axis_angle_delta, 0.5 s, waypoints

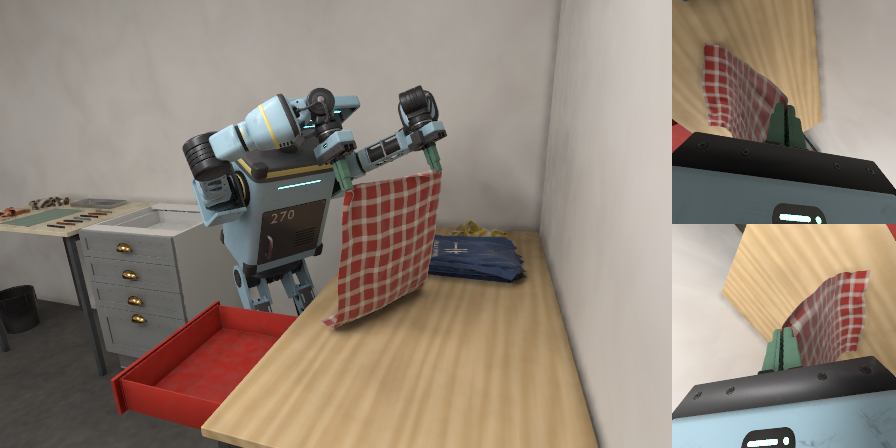R 568 -122 1245, 43 0 -90, -90 0 -43, 3. L 567 209 1243, 42 1 -91, 91 1 42, 3. Base. Camera 1352 -737 1448, -77 57 -29, 60 80 -5

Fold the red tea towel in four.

right position: 7.2 0.0 -7.8; rotation: 0.02 -1.00 0.00 8.6; gripper: 0.0
left position: 7.2 0.1 -7.8; rotation: 0.00 -1.00 -0.01 9.0; gripper: 0.0
base: 0.0 0.0 0.0
